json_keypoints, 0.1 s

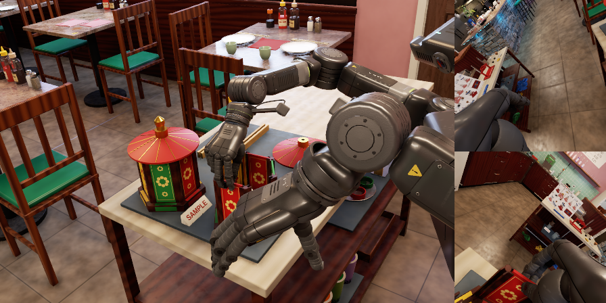R 546 -23 174, 5 14 -99, 35 93 15, 0, tips 15 40 123, 23 53 125, 6 53 125, -10 43 56, -22 42 51. L 411 380 344, 0 0 -100, -100 0 0, 96, tips 15 12 123, 21 -106 124, 4 -106 125, -13 -107 122, -28 -104 102. Base. Camera 360 788 748, 19 -84 -51, -98 -18 -8
{"right": {"points": [539.2, -39.3, 292.5, 542.1, -31.9, 172.3, 549.0, -13.3, 175.3], "thumb": [14.7, 40.4, 123.4], "index": [23.1, 52.9, 125.2], "middle": [6.2, 53.1, 124.7], "ring": [-10.4, 42.8, 55.9], "little": [-22.1, 42.2, 50.6]}, "left": {"points": [410.4, 380.3, 464.5, 352.6, 380.1, 344.3, 468.6, 380.2, 344.6], "thumb": [15.0, 12.0, 123.1], "index": [21.1, -105.6, 124.2], "middle": [4.0, -106.2, 125.3], "ring": [-12.6, -106.9, 121.5], "little": [-28.2, -104.4, 102.2]}, "base": [0.0, 0.0, 0.000]}

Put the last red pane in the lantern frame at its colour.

{"right": {"points": [538.7, -39.4, 287.4, 541.6, -31.9, 167.2, 548.6, -13.4, 170.2], "thumb": [21.0, 81.4, 97.4], "index": [17.6, 29.9, 113.0], "middle": [4.2, 32.3, 110.9], "ring": [-10.6, 43.0, 55.8], "little": [-21.6, 41.7, 50.9]}, "left": {"points": [410.0, 380.4, 464.4, 352.3, 380.2, 344.3, 468.3, 380.3, 344.5]}, "base": [-0.1, 0.0, 0.000]}
